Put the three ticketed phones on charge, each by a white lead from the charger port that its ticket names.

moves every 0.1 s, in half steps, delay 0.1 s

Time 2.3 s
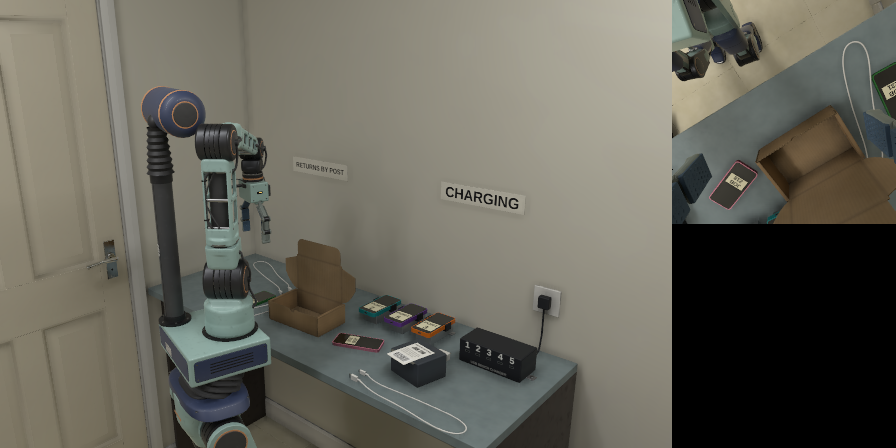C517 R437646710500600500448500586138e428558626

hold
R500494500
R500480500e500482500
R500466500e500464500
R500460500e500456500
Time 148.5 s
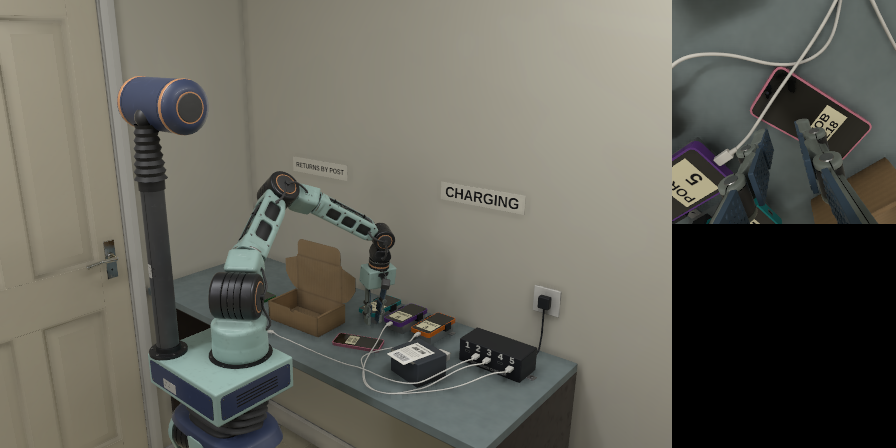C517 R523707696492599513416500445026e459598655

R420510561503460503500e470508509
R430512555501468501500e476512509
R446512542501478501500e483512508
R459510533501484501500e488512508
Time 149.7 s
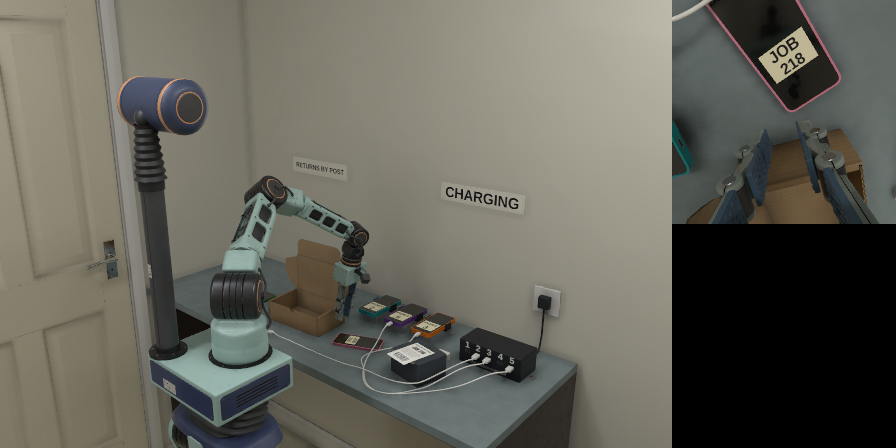C517 R505712712487598511435500424038e453602658

R481534518
R475532518
R477528519
R481518518
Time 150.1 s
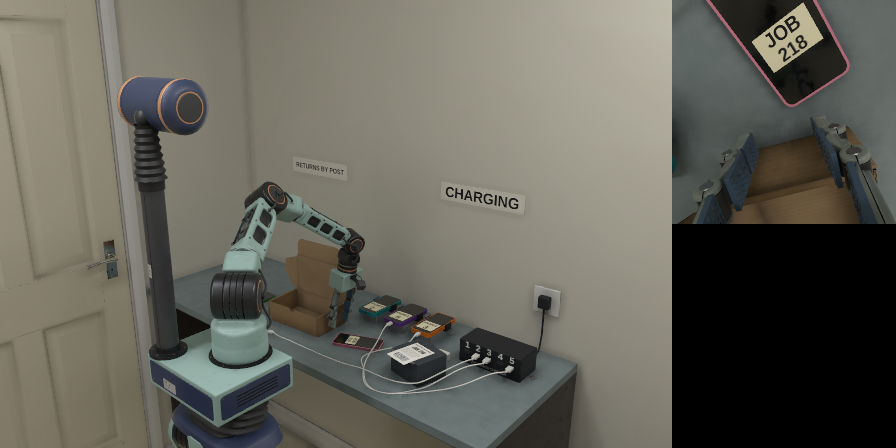C517 R501718715487598511435500424056e452606660

R483510514
R484504512
R483500514e484508504
R480500516
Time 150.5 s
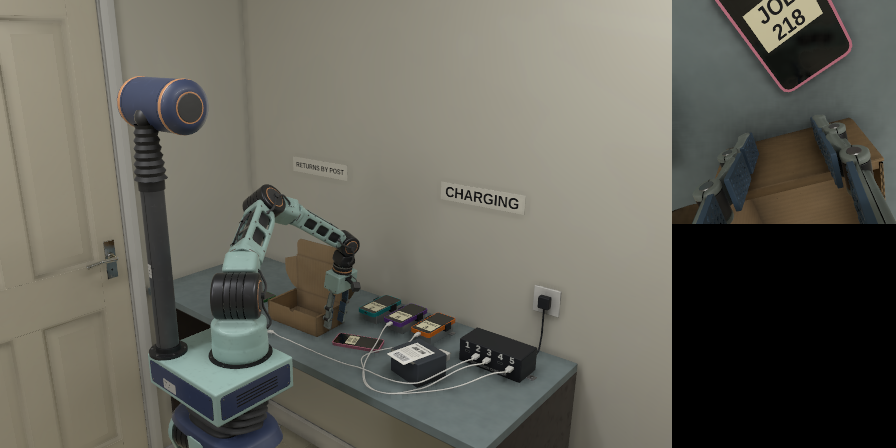C517 R497720719487598511435500424056e449609661

R478500518
R481500518
R483500516
R483500514
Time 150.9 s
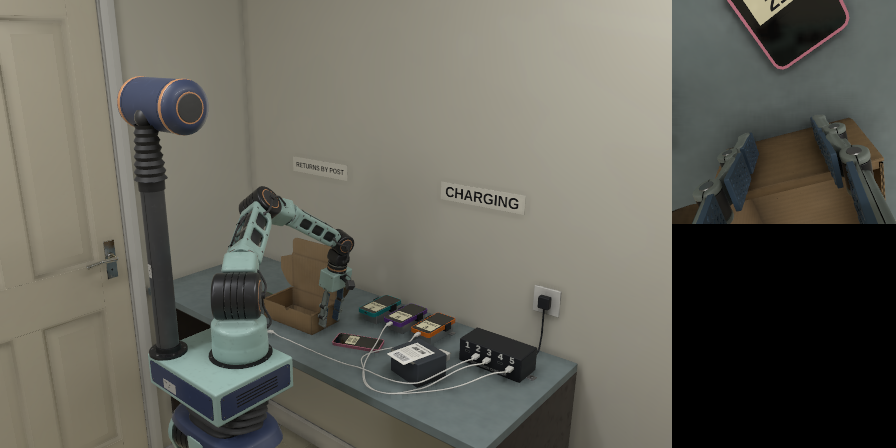C517 R493720723487598511435500424056e447610662

R487500510
R493500507
R496500504
hold
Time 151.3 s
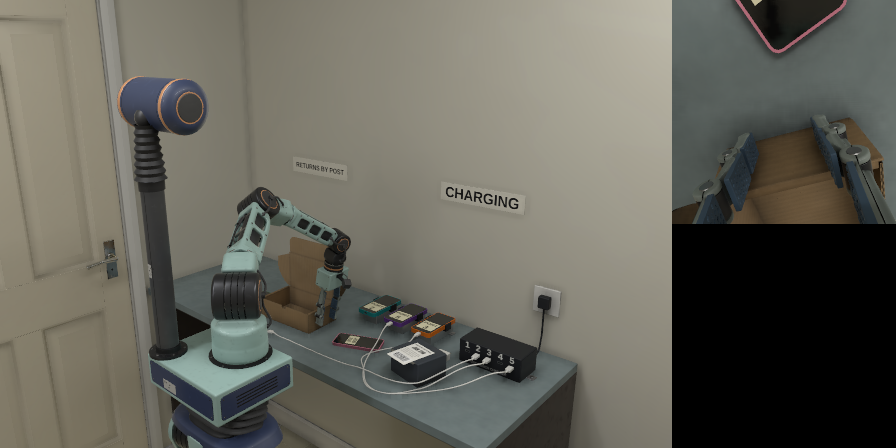C517 R491720724487598511435500424056e446610662

hold
hold
R504498496500502500474
R509490492
R503470486
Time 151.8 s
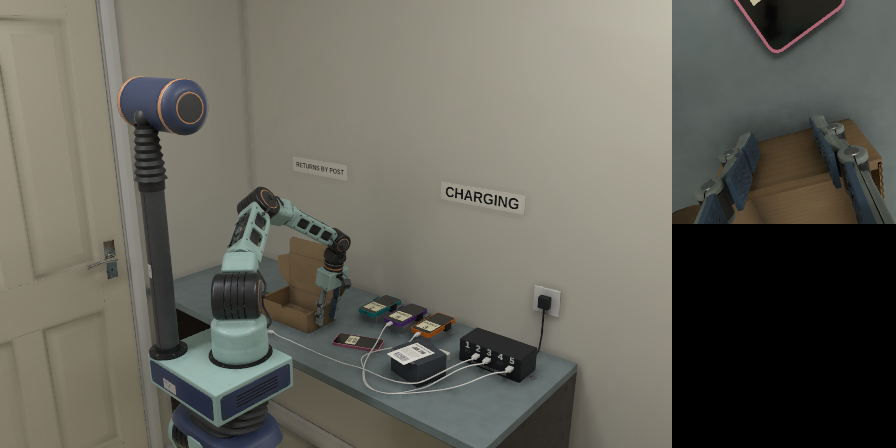C517 R492719723487598511435500424044e446609662

R495448483
R475432479e467448479
R458434476
R439448473499502499500
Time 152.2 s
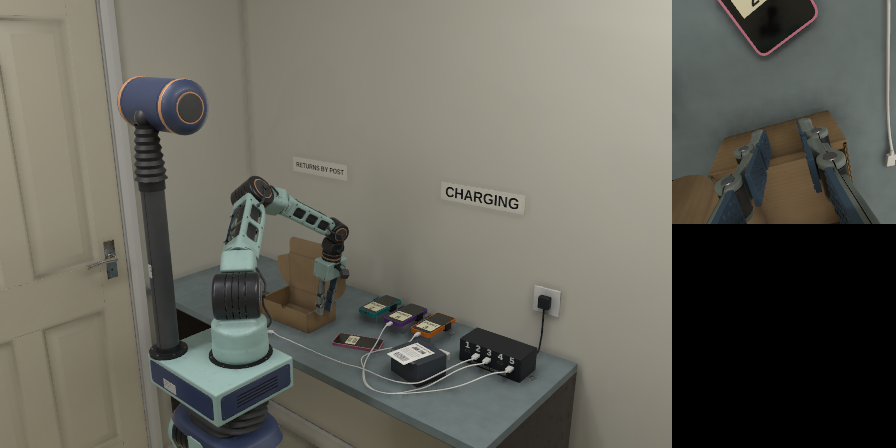C517 R487706719487598512435501424030e440598657

R427466470497504497500
R413482469496504498500e432464468
R409496473497504500500e432476471
R408510485497504500500
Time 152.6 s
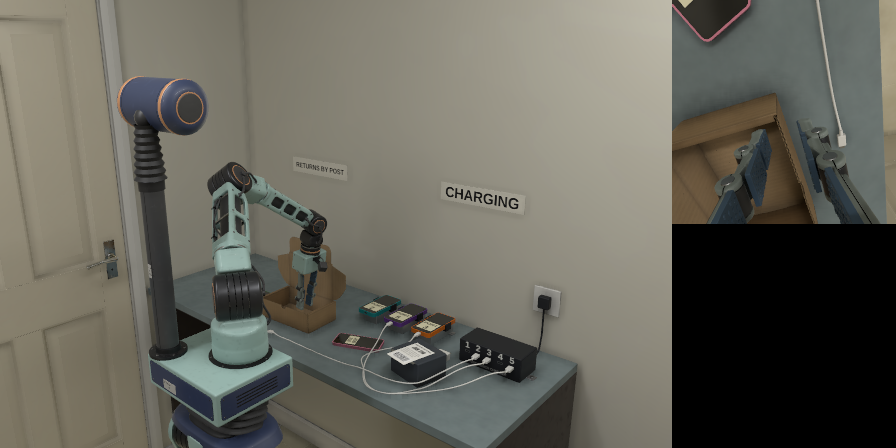C517 R471702713488599511433500426030e429590651

R411520496
R423526506
R435530512500500500500
R449526513
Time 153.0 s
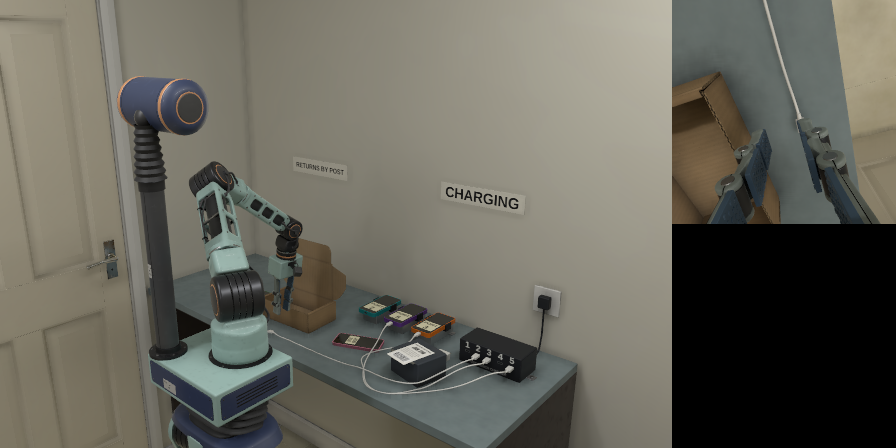C517 R452707713489599511431500427030e416590648

R463522510e479518504
R479512506
hold
R500500500
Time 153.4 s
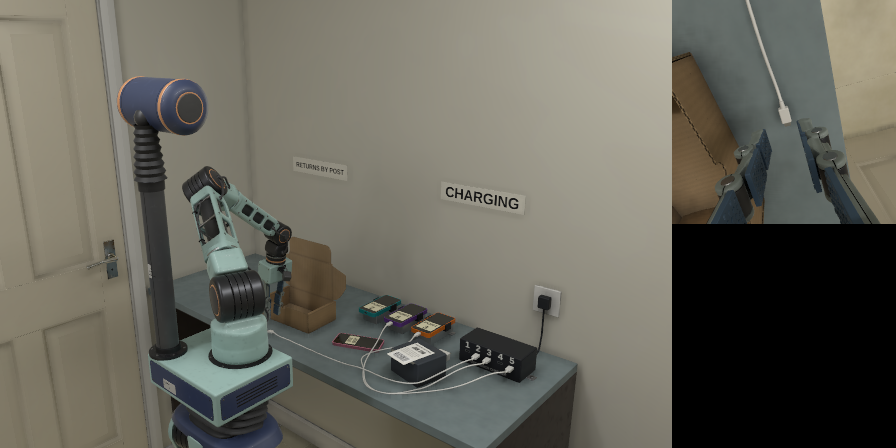C517 R447710715489599511431500427030e413592648

hold
R500504500499500499495
R500522500492502491500
R497544500485504484500
